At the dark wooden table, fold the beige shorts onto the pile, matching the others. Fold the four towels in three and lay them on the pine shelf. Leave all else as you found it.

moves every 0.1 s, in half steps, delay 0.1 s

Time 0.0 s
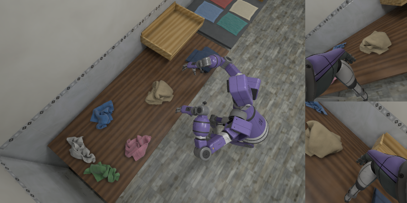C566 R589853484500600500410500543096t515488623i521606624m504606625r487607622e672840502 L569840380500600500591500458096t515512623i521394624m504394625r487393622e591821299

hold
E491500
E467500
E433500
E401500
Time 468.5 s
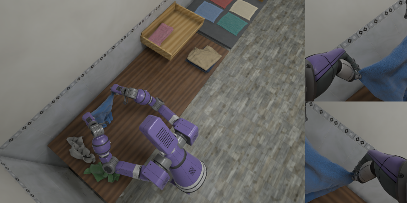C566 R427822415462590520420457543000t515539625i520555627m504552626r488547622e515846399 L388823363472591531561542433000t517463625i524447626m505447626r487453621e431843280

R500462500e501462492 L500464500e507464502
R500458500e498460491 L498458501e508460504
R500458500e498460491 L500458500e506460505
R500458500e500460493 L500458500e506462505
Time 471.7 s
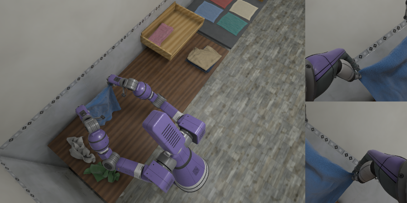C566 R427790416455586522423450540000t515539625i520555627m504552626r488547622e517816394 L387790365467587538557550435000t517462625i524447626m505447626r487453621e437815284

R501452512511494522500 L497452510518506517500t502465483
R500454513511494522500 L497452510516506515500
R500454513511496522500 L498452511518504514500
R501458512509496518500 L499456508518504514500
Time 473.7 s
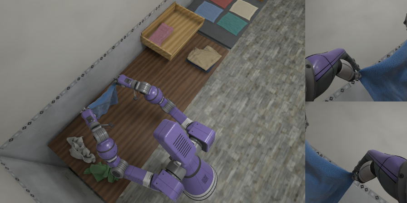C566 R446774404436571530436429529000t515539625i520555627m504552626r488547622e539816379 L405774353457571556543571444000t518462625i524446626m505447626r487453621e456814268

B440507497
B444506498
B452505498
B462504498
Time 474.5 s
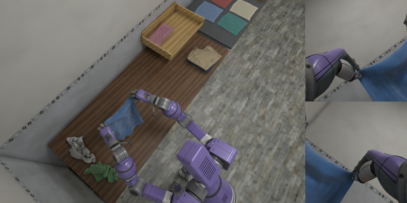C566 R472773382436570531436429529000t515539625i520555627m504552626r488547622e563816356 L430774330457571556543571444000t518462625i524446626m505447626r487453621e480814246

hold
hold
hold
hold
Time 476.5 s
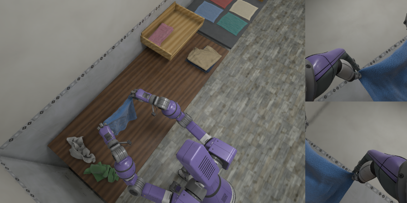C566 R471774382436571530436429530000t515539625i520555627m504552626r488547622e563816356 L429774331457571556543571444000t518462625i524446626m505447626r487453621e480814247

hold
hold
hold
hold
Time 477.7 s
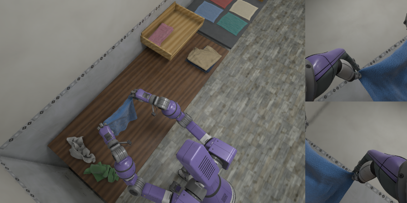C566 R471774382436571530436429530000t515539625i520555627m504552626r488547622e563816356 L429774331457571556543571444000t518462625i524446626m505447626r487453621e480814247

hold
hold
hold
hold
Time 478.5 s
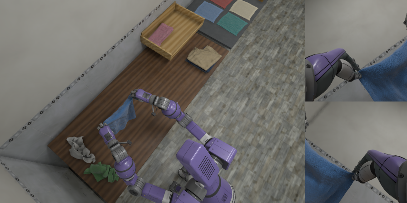C566 R471774382436571530436429530000t515539625i520555627m504552626r488547622e563816356 L429774331457571556543571444000t518462625i524446626m505447626r487453621e480814247

R491504512501498504500 L491504507502502503500
R482508522502496506500 L480506516505504503500
R478510527502494506500 L476508521507504505500
R477508526503494508500 L476508521507502505500
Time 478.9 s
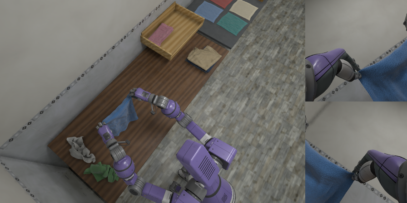C566 R467775386433568529438427527000t515540625i520555627m504552626r488547622e563816356 L426775334457568559540573445000t518462625i524446626m505447626r487453621e480815247

R480508526505494509500 L476508518507502505500
R480508526503494508500 L476508518508504504500
R480508526502494509500 L476508519508504504500
R480508523502494509500 L481508518507504505500
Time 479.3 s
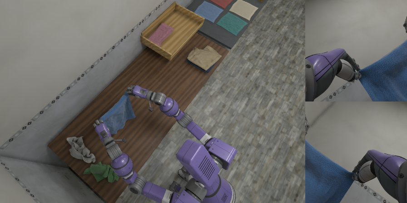C566 R462777392427563528441422522000t515540625i520556627m504552626r488547622e563816356 L421777339456564564536577448000t518462625i524446626m505447626r487453621e481815249

R493516511502494503500 L493514508504504505500
R508520497500496500500 L506520495501504502500
R513524490499496498500 L511524489499504498500
R514522489499496498500 L513524487499504498500
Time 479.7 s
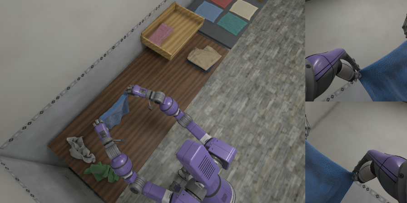C566 R462780393426562525441422520000t515540625i520556627m504552626r488547622e564818356 L421780339457562566534579448000t518462625i524446626m505447626r487453621e481817249

R515524490500496497500 L513524487499506498500
R514524492500494497500 L511524489497506500500
R513524490499494498500 L513524490497504500500
R515526490498496497500 L514526489496504498500
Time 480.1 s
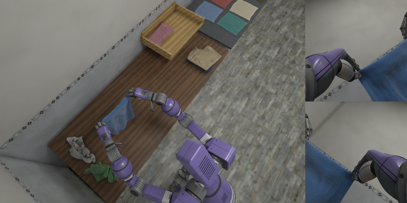C566 R465786390426563522439423518000t515540625i520556627m504552626r488547622e568824357 L424786337460563566532577445000t518462625i524446626m505447626r487453621e481823244

R523532484498498494500 L522532483495504497500
R528538478498498491500 L528536478493502495500
R530538474498500491500 L531540475493500495500
R531538475498500491500 L531540475492500496500
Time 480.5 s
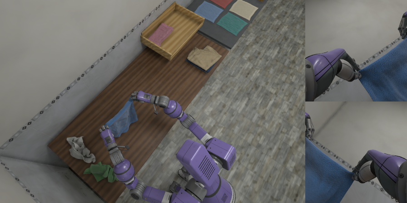C566 R470793386429567521435426518000t515540625i520556627m504552626r488547622e572829358 L429793333463567564534574442000t518462625i524446626m505447626r487453621e482827240

R531542475497500492500 L531540475491500495500
R531540475495500491500 L531538475491500495500
R531540475497500490500 L533542474492500496500
R528536478498498491500 L530538477493500495500
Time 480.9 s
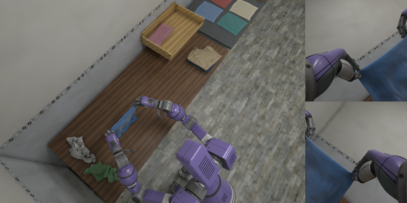C566 R478802380433572519431430520000t515540625i520555627m504552626r488547622e578836357 L436802327465572560536569438000t518462625i524446626m505447626r487453621e483834234

R517522486 L517522486
R506508495
hold
R500500500
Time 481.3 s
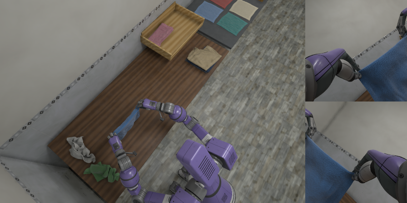C566 R481806378435574518429433520000t515540625i520555627m504552626r488547622e582840357 L439806324466574558538567436000t518462625i524446626m505447626r487453621e484838230

L500500500
hold
hold
R513516490499500496500 L513516490496502498500
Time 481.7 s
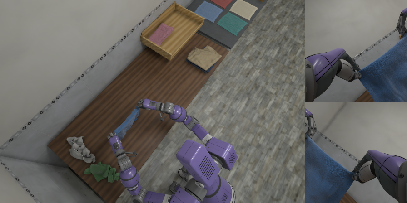C566 R481806378435574518429433520000t515540625i520555627m504552626r488547622e582840357 L439806324466574558538567436000t518462625i524446626m505447626r487453621e484838230

R527534479498500491500 L527534479492502496500
R533542474497500490500 L533542474492500496500
R531540475497500492500 L533540474492500496500
R531542475498500491500 L531542475491500495500
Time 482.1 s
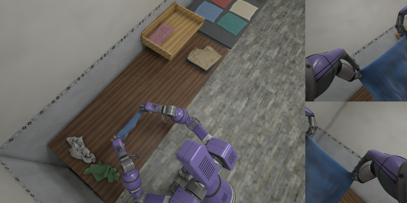C566 R487813373440578517425437521000t515539625i520555627m504552626r488547622e586843356 L445813320468577555539563433000t518462625i524446626m505447626r487453621e486841226

R531540475497500490500 L533540477491500495500
R531540475497500490500 L533540477491500495500
R533540474497500490500 L531540475492500496500
R531540475497500490500 L531540475493500495500
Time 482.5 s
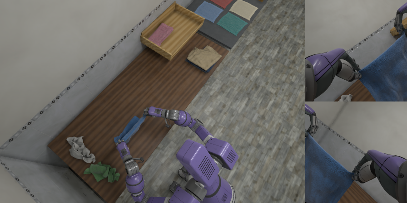C566 R495824367446583516421444523000t515539625i520555627m504552625r488547622e594850354 L453824314471582549541557429000t518462625i524446626m505447626r487453621e490847218

R530540477498500491500 L531540475492500493500
R531542475497500490500 L533540474489500493500
R531538475496500488500 L531538475488502494500
R531538475496500488500 L531538475489502493500
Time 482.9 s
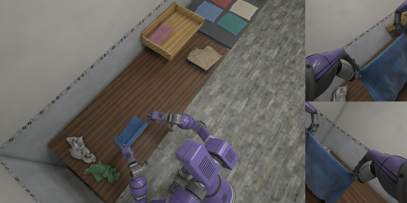C566 R502833362452587514417450524000t515539625i520555627m504552625r488547622e600853353 L460833308475587543543550425000t518462625i524446626m505447626r487453621e493850212

R533538474496500488500 L531538475489500493500
R533538474496498488500 L531538475488500494500
R531538475497498487500 L533538477488500494500
R531540475496500485500 L531540475489500493500
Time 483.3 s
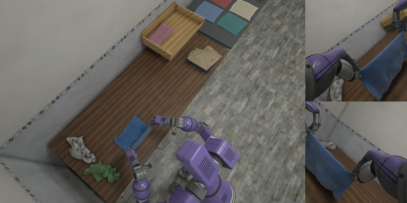C566 R508840356459590512413457525000t515539625i520555627m504552625r488547622e605856351 L467840303479591537545542422000t518462625i524446626m505447626r487453621e495852208

R531540475495500487500 L531540475489500493500
R530538474496500488500 L531538475488500494500
R531538475497500487500 L531538475488500494500
R531540475497500487500 L533540474488500491500
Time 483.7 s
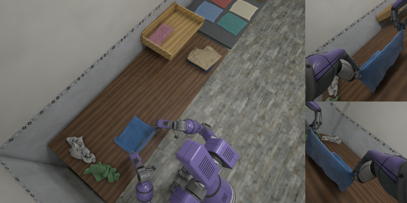C566 R516849351468594509409466526000t515539625i520555627m504552625r488547622e611858349 L474849297483594529547534419000t518462625i524446626m505447626r487453621e499854202

R531538475496500488500 L531538475489500493500
R531538475496500488500 L531538475488500494500
R531538475497500487500 L533538477488500494500
R531540475497500487500 L531538475489500493500
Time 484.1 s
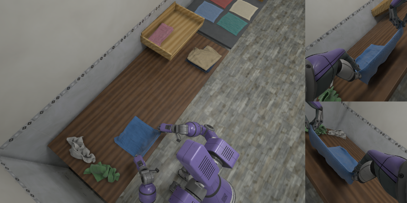C566 R523858345476597507407476527000t515539625i520555627m504552625r488547622e617860347 L482858292488597521549524416000t518462625i524446626m505447626r487453621e502855197

R528536478496500488500 L528536478489502493500
R519522485 L519522485
L506506495
hold
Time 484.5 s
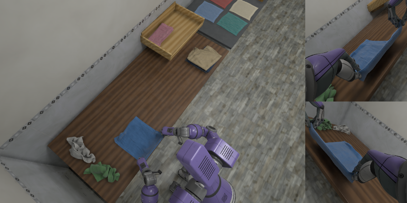C566 R528864341483598505406482527000t515539625i520555627m504552625r488547622e622861344 L487864288491598516549518415000t518462625i524446626m505447626r487453621e505856193

hold
hold
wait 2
R489502509502504499500 L486502508500496500500
R476506518502508499500 L475506517500492500500
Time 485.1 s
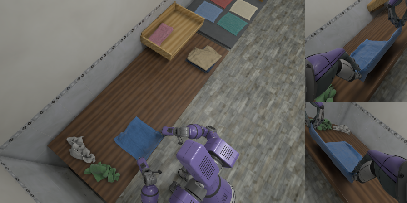C566 R528864341483598505406482528000t515539625i520555627m504552625r488547622e621861344 L487864288491598515549518415000t518462625i524446626m505447626r487453621e505856194

R472506522500508500500 L473508521500490500500
R473506521500508500500 L473506521500490500500
R473506521500510500500 L472504519500490500500
R473506521500510500500 L472506519500492500500
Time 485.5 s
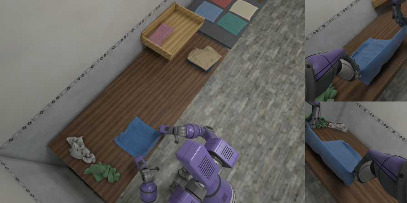C566 R522865346484598506407483534000t515539625i520555627m504552625r488547622e615862344 L480865292490598515556518419000t518462625i524447626m505447626r487453621e504858200

R473508521500508500500 L473510521498492501500
R473514521500506500500 L473512521498494501500
R473514521500506500500 L475514520500494500500
R475514520501506502500 L474516518500494500500
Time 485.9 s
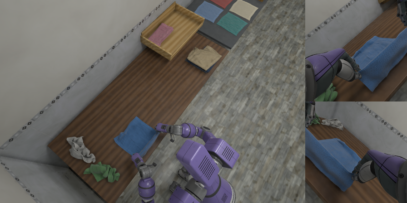C566 R516868350484599507410483539000t515539625i520555627m504552625r488547622e609862343 L475868297490599513560517422000t517462625i524447626m505447626r487453621e503859206

R475516520501506502500 L472516519500494500500
R475514520500506500500 L473514521501494502500
R478518520500504500500 L476518518
R478522517502504503500 L480522516502496503500
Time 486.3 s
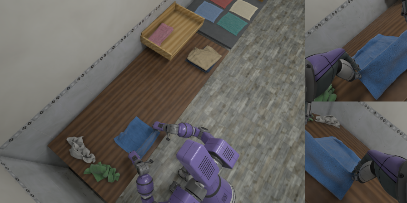C566 R510871355484599507411483543000t515539625i520555627m504552625r488547622e606863343 L469871302489598513563517424000t517462625i524447626m505447626r487453621e503860210

R480522516 L480522516
R481522515502502503500 L480522513504496502500
R481522518502504503500 L480522516
R481522515 L481522515501498502500
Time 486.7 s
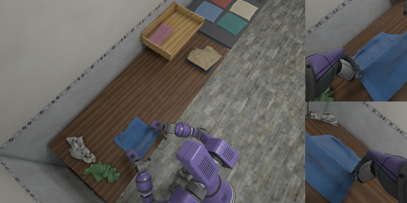C566 R505876358482598509413480545000t515539625i520555627m504552625r488547622e604864341 L464876305487598515565520427000t517462625i524447626m505447626r487453621e504861212

R489522509 L489522509501498502500
R498524501501500502500 L500524500
R505524496 L505524496
R505524496 L502524496
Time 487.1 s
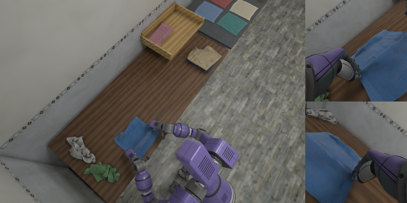C566 R503881360482598510413479546000t515539625i520555627m504552625r488547622e604864340 L462881307486598516565521427000t517462625i524447626m505447626r487453621e506862213

R504524499 L502524499
R504522499 L503522498
R502514499 L503514498
R500506500
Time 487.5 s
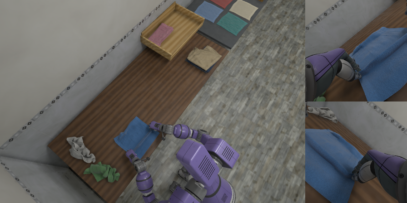C566 R504886359481598510413479545000t515539625i520555627m504552625r488547622e606866338 L463886306486598516565521427000t517462625i524447626m505447626r487453621e508863211

hold
hold
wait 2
R500502503499500498500t504533484 L498500501497500500500
R500502503498500497500t503520491i500489495m500499498r499508501 L497500502496500498500t500478490i497509495m499502497r499492502
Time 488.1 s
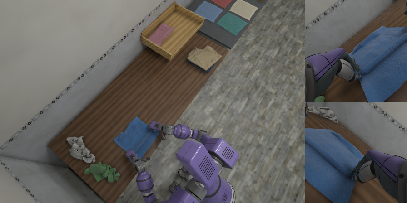C566 R504886359481598510413479545000t515539625i520555627m504552625r488547622e606866338 L463886306486598515565521427000t517462625i524447626m505447626r487453621e508863212

R498502504498500494500t501494499i501509499m500514500r499522501 L497500502498500497500t498504498i498489500m499486500r499479502
R497502502498500494500t500477500i501519500m500525501r499532501 L497500502498500497500t498522500i498478500m499474501r500474501
R497500502498500497500t500473500i501525500m500521500r500522500 L497500502496500498500t498527500i499476500m500478500r500477499
R497500502498500497500i500519499m500514499r501509498 L497498502496500498500t499522500i499482499m500486499r501487499
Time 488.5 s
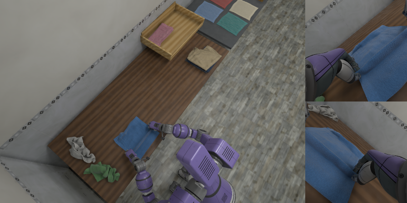C566 R504887360485598508413483546026t515528625i521567626m504570626r486572623e604865339 L462886306488598513566517427027t516472625i522432626m504429627r486431623e507863213

R497498502499500496500t500492499i500508499m500506499r501504498 L497498502498500497500t500508499i499493499r501492499
R497498500499500496500i500501499 L497500502498500497500
R497500500498500497500 L498500501496500495500
R497500502496500495500 L498500501496500495500
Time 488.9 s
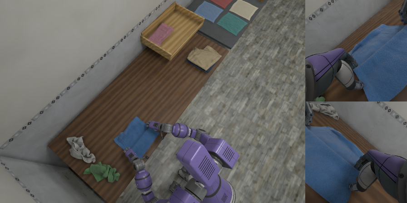C566 R504886360488599507412486546051t515514624i521580625m504579625r487579621e602864340 L462886307491599510566514426051t515486624i521420625m504420625r487420622e505862215

R497498502 L497498502496500498500
R497498502498500497500 L497500502496500498500
R498500501496500495500 L498500501498500497500
R498500501 L498500501498500497500
